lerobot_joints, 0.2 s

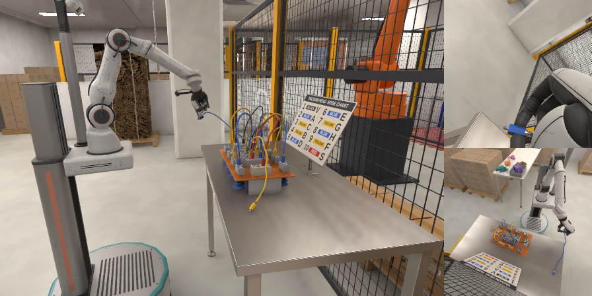R joints -10 13 108 -119 -49 85, 613 216 1079, 26 -3 -96, 16 99 1, 0, tips 23 50 154, 26 79 154, 9 64 89, -14 61 79, -32 60 72. Torso joints 588. Base. Camera 205 -1385 1368, 31 91 -28, 95 -32 -1
{"j1.pos": -10.4, "j2.pos": 13.2, "j3.pos": 107.8, "j4.pos": -118.6, "j5.pos": -49.1, "j6.pos": 85.1, "grip.pos": 0, "thumb_x.pos": 22.6, "thumb_y.pos": 49.9, "thumb_z.pos": 154.4, "index_x.pos": 26.3, "index_y.pos": 78.6, "index_z.pos": 154.4, "middle_x.pos": 9.0, "middle_y.pos": 64.0, "middle_z.pos": 88.6, "ring_x.pos": -14.3, "ring_y.pos": 61.4, "ring_z.pos": 79.2, "little_x.pos": -31.8, "little_y.pos": 60.1, "little_z.pos": 72.1, "t1.pos": 587.9, "forward.pos": 0.0, "left.pos": 0.0, "turn_left.pos": 0.0}

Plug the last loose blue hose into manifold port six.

{"j1.pos": -11.7, "j2.pos": 2.2, "j3.pos": 116.1, "j4.pos": -118.8, "j5.pos": -45.1, "j6.pos": 81.3, "grip.pos": 0, "thumb_x.pos": 28.2, "thumb_y.pos": 73.6, "thumb_z.pos": 142.0, "index_x.pos": 30.1, "index_y.pos": 60.1, "index_z.pos": 144.7, "middle_x.pos": 9.0, "middle_y.pos": 64.0, "middle_z.pos": 88.8, "ring_x.pos": -14.5, "ring_y.pos": 61.7, "ring_z.pos": 78.8, "little_x.pos": -31.3, "little_y.pos": 60.0, "little_z.pos": 72.4, "t1.pos": 587.9, "forward.pos": 0.0, "left.pos": 0.0, "turn_left.pos": 0.0}
